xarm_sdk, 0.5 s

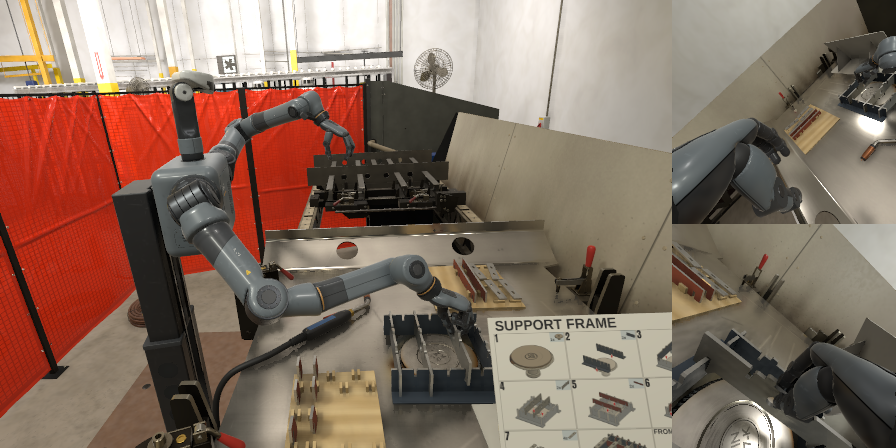R 700 -359 110, 9 -5 -99, 97 -20 10, 0, tips 17 39 124, 24 55 125, 6 55 124, -14 43 56. L 516 240 486, 0 -1 -100, -92 39 0, 45, tips 17 -16 123, 26 -78 125, 6 -77 125, -15 -78 121. Base. Camera 281 -1129 714, 14 93 -34, 98 -17 -5
right.set_servo_cartesian([699.7, -359.5, 110.3, 174.3, 1.5, 78.1])
right.set_gripper_position(0)
right.move_thumb(16.9, 38.8, 123.5)
right.move_index(24.2, 55.0, 125.3)
right.move_middle(5.6, 55.4, 124.4)
right.move_ring(-13.6, 43.0, 56.4)
left.set_servo_cartesian([516.1, 239.9, 485.5, -179.9, -0.4, -112.7])
left.set_gripper_position(397)
left.move_thumb(17.2, -16.2, 123.2)
left.move_index(26.4, -77.8, 124.6)
left.move_middle(5.6, -77.3, 124.8)
left.move_ring(-15.4, -78.1, 120.6)
base.move(0.0, 0.0, 0.0)

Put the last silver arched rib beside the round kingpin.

right.set_servo_cartesian([699.8, -356.0, 107.4, 174.2, 1.5, 78.1])
right.set_gripper_position(3)
right.move_thumb(22.2, 68.0, 109.4)
right.move_index(23.2, 38.1, 118.2)
right.move_middle(5.6, 42.6, 117.9)
right.move_ring(-13.5, 43.1, 56.4)
left.set_servo_cartesian([515.3, 240.1, 485.8, -179.8, -0.4, -112.7])
left.move_thumb(17.1, -16.3, 123.2)
left.move_index(26.6, -78.5, 124.6)
left.move_middle(5.6, -77.5, 124.8)
left.move_ring(-15.4, -78.1, 120.4)
